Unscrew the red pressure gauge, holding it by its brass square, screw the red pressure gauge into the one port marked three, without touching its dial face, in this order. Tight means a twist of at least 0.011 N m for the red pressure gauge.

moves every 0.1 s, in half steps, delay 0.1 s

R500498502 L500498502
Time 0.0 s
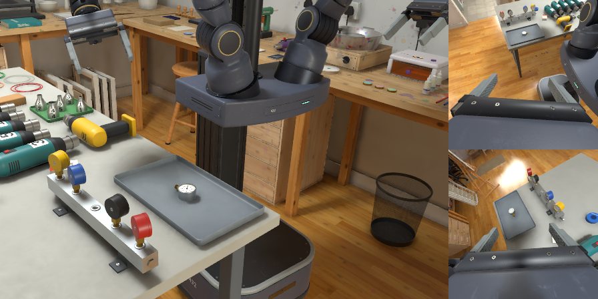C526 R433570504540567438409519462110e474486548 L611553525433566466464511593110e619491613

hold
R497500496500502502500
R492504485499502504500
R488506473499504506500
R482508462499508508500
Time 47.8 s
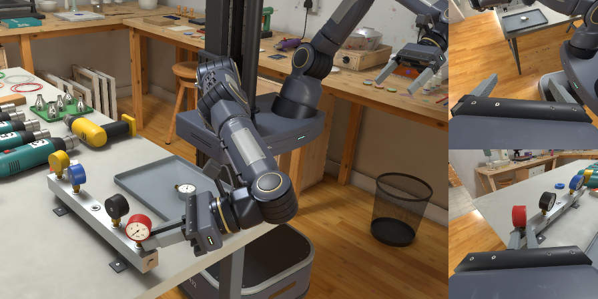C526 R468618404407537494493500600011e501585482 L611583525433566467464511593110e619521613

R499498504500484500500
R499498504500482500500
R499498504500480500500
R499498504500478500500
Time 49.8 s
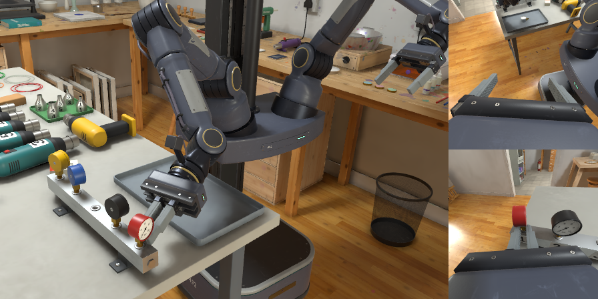C526 R468618405459537417410500544011e462546508 L611583525433566467464511593110e619521613

R498498502500470500500
R498498500500468500500
R498498500500468500500
R498498500500470502500
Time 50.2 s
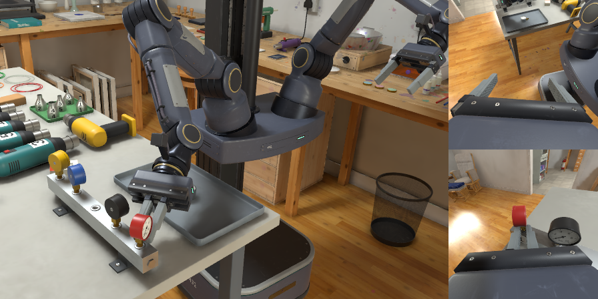C526 R467618406481537409402500521011e456545514 L611583525433566467464511593110e619521613

R498498500500476502500
R498498502500482500506
hold
R498498502500498500500
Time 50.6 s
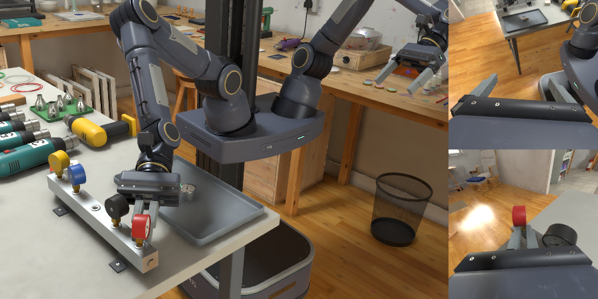C526 R467618406499537407400500502011e447548518 L611583525433566467464511593110e619521613

hold
hold
hold
R498498502
R499496506
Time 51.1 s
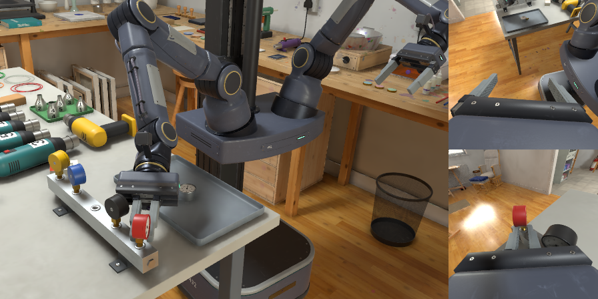C526 R467618406500538407400500500017e447548519 L611583525433566466464511593110e619521613

R500494514
R501492522500504500500
R503490524498508500500
R507490521494516501500
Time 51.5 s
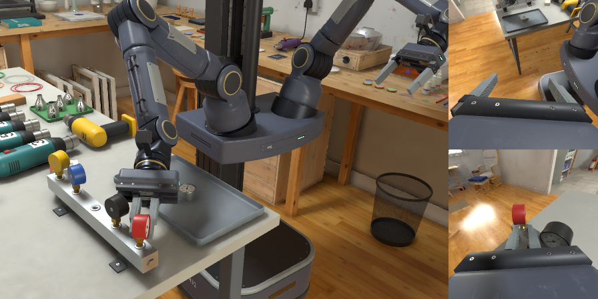C526 R467618408498538407400500502017e447546520 L610583525433566467464511593110e619521613

R508492515492528501513
R511494504488546502500
R512498498484560504500
R514500496485564506500e551554418
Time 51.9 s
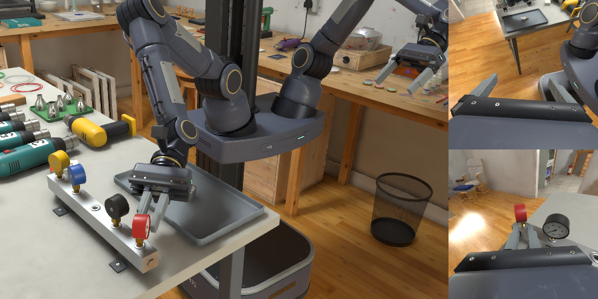C526 R468616410478532408403500523017e454544515 L611583525433566466464511593110e619521613

R511500494485564508500
R509500493487566510500
R506500489488566512500
R506500489488568514500
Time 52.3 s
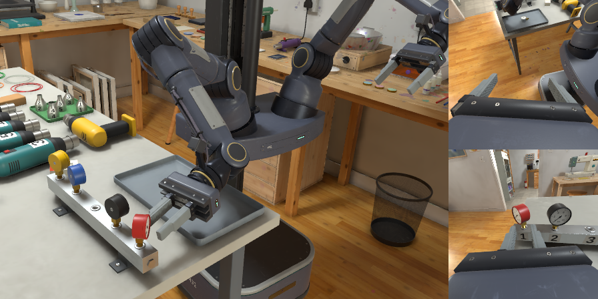C526 R470616409436520426424500565030e466557498 L611583525433566466464511593110e619521613

R507500491490566516500
R505500493492556513500
R499500494496544511500
R495500495496540511500
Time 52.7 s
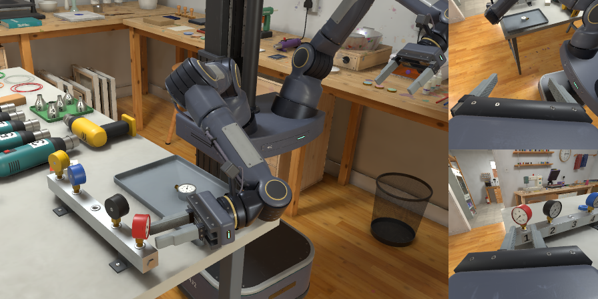C526 R472617406408508462462500592030e486576485 L611583525433566466464511593110e619521613

R497498496497534508500
R502498498499526508500
R500496500499518506500
R500498502499510504500
